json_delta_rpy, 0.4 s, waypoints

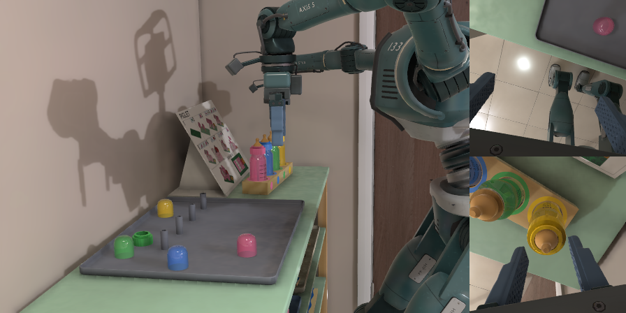R 421 -676 183, 0 0 -100, 52 -85 0, 45. L 367 273 294, 0 0 -100, 0 -100 0, 110. Base. Camera 309 1414 468, 12 -97 -19, -99 -12 -3

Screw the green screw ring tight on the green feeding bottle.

{"right": {"position": {"x": 20.3, "y": 35.4, "z": 24.4}, "rotation": {"roll": 0.0, "pitch": -0.1, "yaw": 35.4}}, "left": {"position": {"x": -0.2, "y": 0.0, "z": -0.9}}, "base": {"forward": -0.1, "left": 0.2, "turn_left": 0.0}}
